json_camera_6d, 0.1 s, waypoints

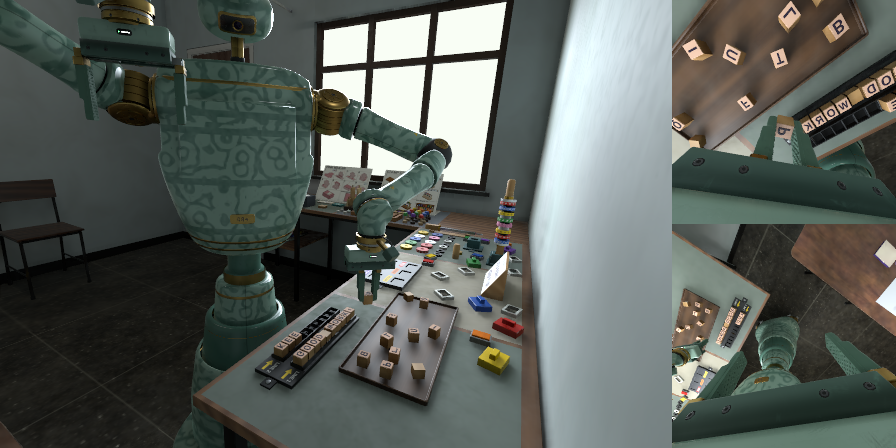R -303 -168 491, -4 97 25, -96 3 -27, 110. L 75 170 766, -3 97 25, -98 2 -19, 21. Base. Camera 437, 4 -97 -24
{"right": {"position": [-0.303, -0.168, 0.491], "rotation": [0.271, 0.248, -0.930, -0.962, 0.029, -0.272], "gripper": 0.110}, "left": {"position": [0.075, 0.170, 0.766], "rotation": [0.190, 0.253, -0.949, -0.981, 0.019, -0.192], "gripper": 0.021}, "base": [0.000, 0.000, 0.000]}

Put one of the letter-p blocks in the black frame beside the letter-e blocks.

{"right": {"position": [-0.303, -0.168, 0.491], "rotation": [0.271, 0.245, -0.931, -0.962, 0.030, -0.273], "gripper": 0.110}, "left": {"position": [0.043, 0.174, 0.751], "rotation": [0.038, 0.252, -0.967, -0.999, -0.021, -0.045], "gripper": 0.013}, "base": [0.000, 0.000, -0.001]}
